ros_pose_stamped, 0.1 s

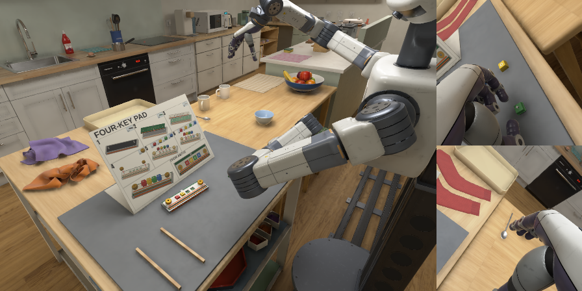R 615 -108 402, 0 0 -100, 100 0 0, 96, tips 15 -12 123, 21 106 124, 4 106 125, -13 107 122, -28 104 102. L 375 5 35, 0 0 -100, -100 8 0, 15, tips 17 -26 106, 17 -68 108, 6 -44 74, -10 -40 66, -22 -40 60. Base. Camera 99 828 633, 49 -70 -53, -83 -56 -3
right_pose: {position: {x: 0.6154, y: -0.1082, z: 0.4017}, orientation: {x: -0.707, y: -0.707, z: 0.000, w: 0.000}}
right_gripper: {position: 0.0960}
right_thumb: {thumb_x: 0.0150, thumb_y: -0.0120, thumb_z: 0.1231}
right_index: {index_x: 0.0211, index_y: 0.1056, index_z: 0.1242}
right_middle: {middle_x: 0.0039, middle_y: 0.1063, middle_z: 0.1253}
right_ring: {ring_x: -0.0125, ring_y: 0.1067, ring_z: 0.1216}
right_little: {little_x: -0.0282, little_y: 0.1044, little_z: 0.1022}
left_pose: {position: {x: 0.3746, y: 0.0051, z: 0.0352}, orientation: {x: -0.677, y: 0.736, z: 0.001, w: 0.001}}
left_gripper: {position: 0.0150}
left_thumb: {thumb_x: 0.0172, thumb_y: -0.0259, thumb_z: 0.1064}
left_index: {index_x: 0.0171, index_y: -0.0684, index_z: 0.1075}
left_middle: {middle_x: 0.0063, middle_y: -0.0435, middle_z: 0.0741}
left_ring: {ring_x: -0.0101, ring_y: -0.0404, ring_z: 0.0662}
left_little: {little_x: -0.0217, little_y: -0.0395, little_z: 0.0597}
base: {forward: 0.0000, left: 0.0000, turn_left: 0.000}

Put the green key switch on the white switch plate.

right_pose: {position: {x: 0.6155, y: -0.1079, z: 0.4016}, orientation: {x: -0.707, y: -0.707, z: 0.000, w: 0.000}}
left_pose: {position: {x: 0.3753, y: 0.0051, z: 0.0335}, orientation: {x: -0.676, y: 0.737, z: 0.000, w: 0.000}}
left_gripper: {position: 0.0152}
left_thumb: {thumb_x: 0.0169, thumb_y: -0.0254, thumb_z: 0.1064}
left_index: {index_x: 0.0171, index_y: -0.0679, index_z: 0.1083}
left_middle: {middle_x: 0.0063, middle_y: -0.0435, middle_z: 0.0742}
left_ring: {ring_x: -0.0102, ring_y: -0.0404, ring_z: 0.0656}
left_little: {little_x: -0.0214, little_y: -0.0395, little_z: 0.0594}
